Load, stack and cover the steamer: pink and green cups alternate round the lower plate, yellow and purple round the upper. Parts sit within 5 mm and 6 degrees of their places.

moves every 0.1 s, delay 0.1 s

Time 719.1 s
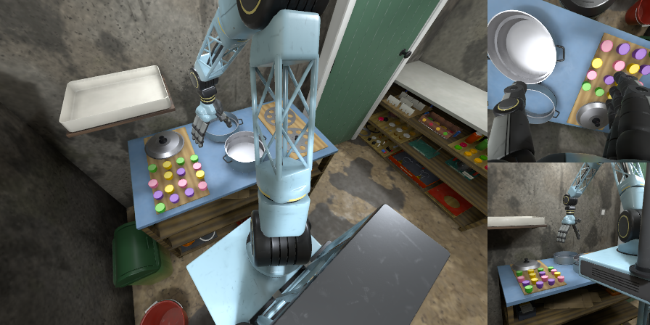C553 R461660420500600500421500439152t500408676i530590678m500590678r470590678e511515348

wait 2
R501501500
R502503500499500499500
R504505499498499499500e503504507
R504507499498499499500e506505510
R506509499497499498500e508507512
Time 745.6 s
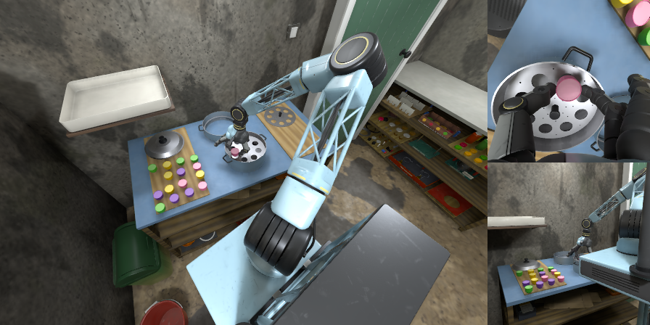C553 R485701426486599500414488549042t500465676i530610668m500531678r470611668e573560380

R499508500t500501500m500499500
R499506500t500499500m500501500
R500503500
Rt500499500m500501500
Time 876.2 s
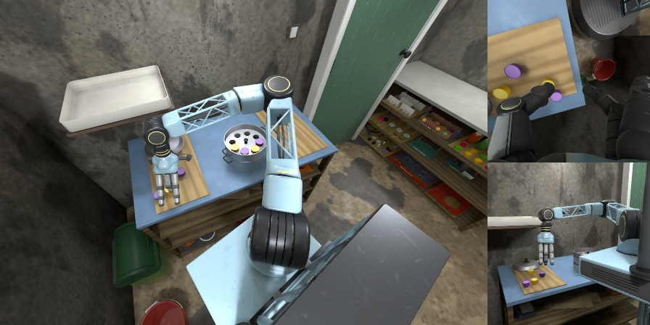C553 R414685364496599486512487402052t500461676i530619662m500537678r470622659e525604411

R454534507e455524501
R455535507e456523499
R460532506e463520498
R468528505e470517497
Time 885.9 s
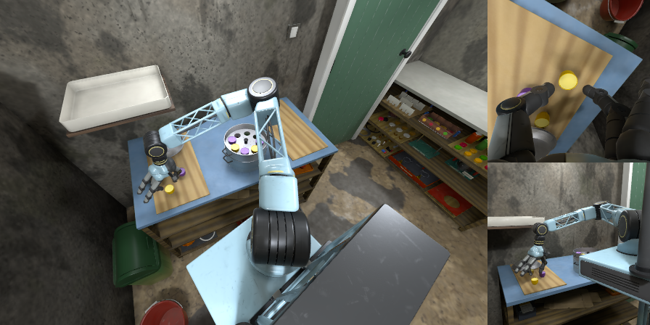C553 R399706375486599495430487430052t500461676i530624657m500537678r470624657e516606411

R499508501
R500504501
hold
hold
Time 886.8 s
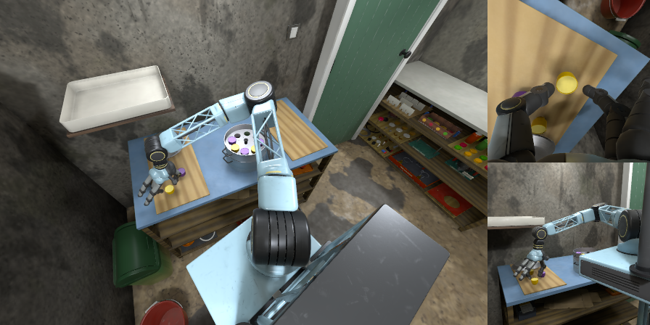C553 R398713375486599496430487430052t500461676i530624657m500537678r470624657e514610411

R500517500m500497500e498512501
R500512500t500503500i500495504m500495499r500497503
R500507500i500501500m500498500r500501500
Rt500503499i500499501m500495499r500498502
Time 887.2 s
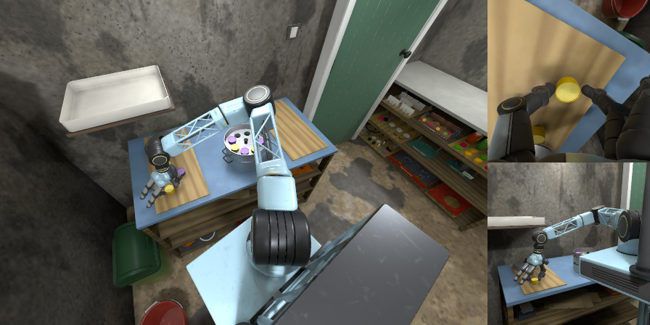C553 R398719375486599496430487430047t500463676i530622659m500534678r470623658e513614412

Rt500501500i500503498m500501500r500501499
Rt500501500i500501499m500499500
Rt500499500m500496500
Rt500502500i500499501m500496500r500500501
Ri500494505m500496499r500494505
R500499500t500504499i500493506m500497499r500493506
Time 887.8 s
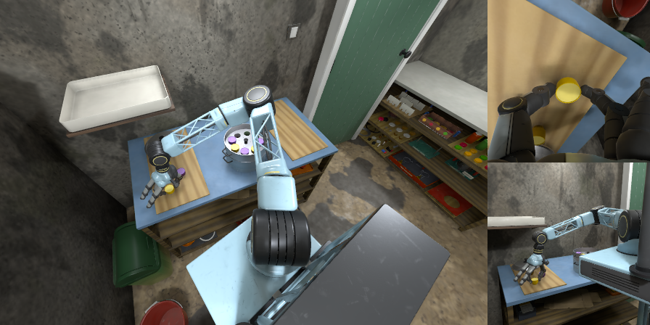C553 R398719375486599496430487430044t500464676i530624657m500531678r470625657e513614412

R500493500i500493506m500496499r500494505
R501485500i500493505
R503471501t500503500i500494504r500502498e508485499
R508460504e515479498
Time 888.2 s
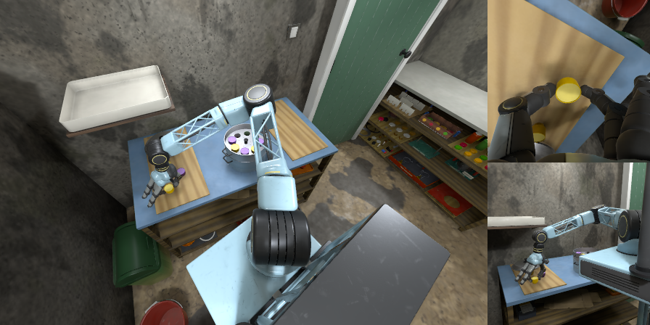C553 R398716375486599496430487430042t500465675i530617664m500531678r470615666e513612412

R520456512i500497502e529475497
R532460518e541474495
R540464523e549477493
R542466524e552480491
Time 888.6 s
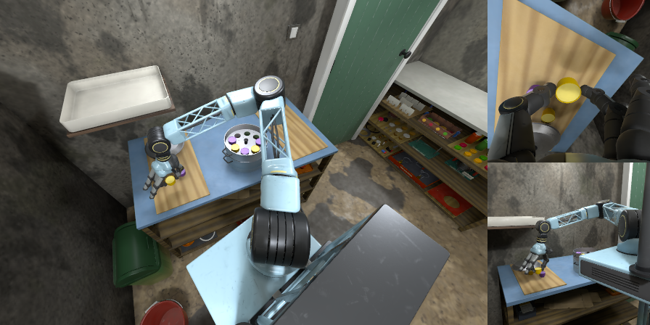C553 R406700380485599496430487430042t500465676i530612667m500531678r470612668e524603410

R542465525e552482489
R542467525e549481486
R542470527499502499500e547484485
R542475530499503499500e546488484
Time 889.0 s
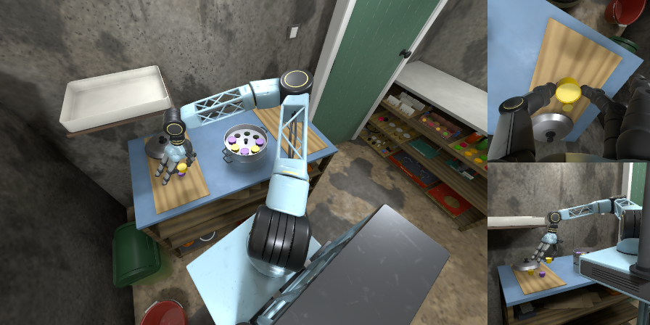C553 R423686389485599496430487430042t500465676i530611667m500531678r470612668e545595406

R543482535500506499500e545494484
R543490538500508499500e543496483
R542496541500509499500e538499484
R541499542500510500500e534500484
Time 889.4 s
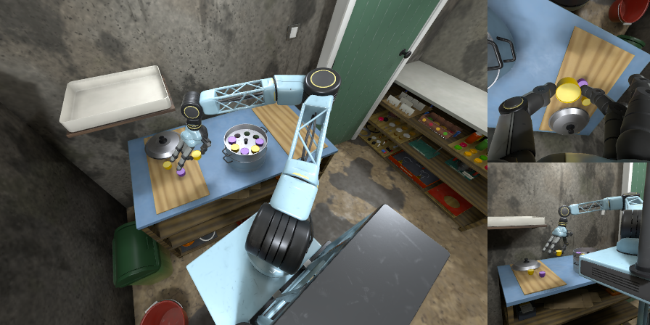C553 R441678403485599497425487435042t500465676i530611667m500531678r470612668e564592399

R540500542500510500500e531502485
R540500542500510500500e529502485
R540500542501510499500e526502486
R541500542501511499500e522502487
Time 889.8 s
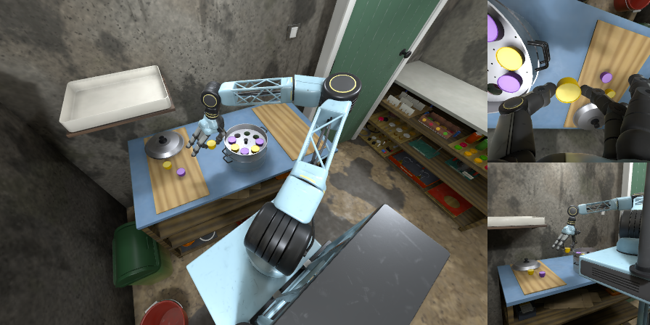C553 R457678421485599498417486446042t500465676i530611667m500531678r470612668e578593392

R541499542501511499500e521502487
R541499542500510500500e519502488
R540500542500510500500e516503490
R538502540501510500500e513504492
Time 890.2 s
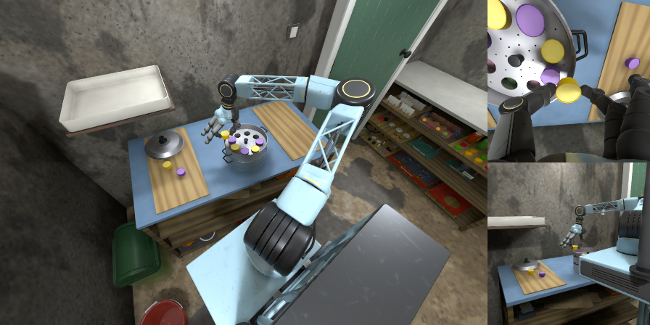C553 R474677438485599500410486459042t500465676i530611667m500531678r470611668e587594387

R529511530501508499500e510508495
R520519520501505499500
R509520510
R503515503
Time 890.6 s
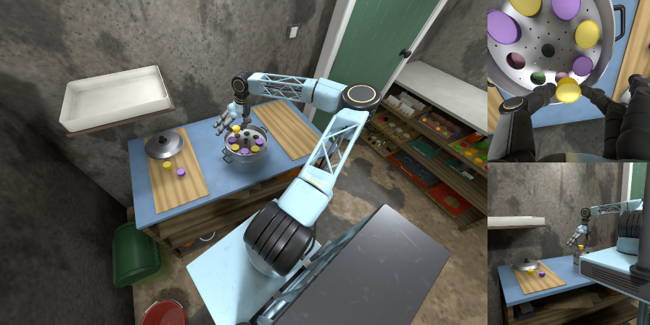C553 R487682451485599502406487469042t500465676i530611667m500531678r470611668e592598385

R500508499
R499504499
R499502500
hold
